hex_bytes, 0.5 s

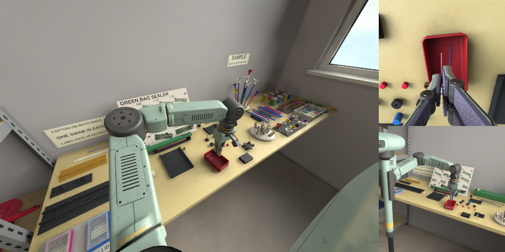R 147 477 438, -5 100 8, -86 0 -51, 1. Base. Camera 557, 0 59 80, 100 0 0

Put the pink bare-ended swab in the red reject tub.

80B7FC84E800800800FFF800800800
